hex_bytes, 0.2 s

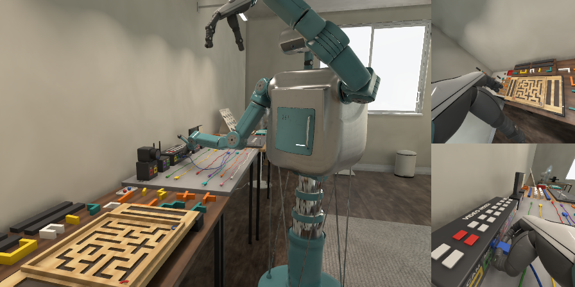R -220 402 1748, -58 80 15, 23 -1 97, 6, tips 20 30 108, 18 59 110, 6 45 63. L 29 -138 859, 0 100 0, 83 0 56, 96, tips 15 12 123, 21 -106 124, 4 -106 125. Base. Camera 436, 0 18 98, 100 0 0

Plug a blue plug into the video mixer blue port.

8147FC80D7BE80C816FFF7E07F47F6800800800800800800800800800800800800000800800800800800800800800800800800800
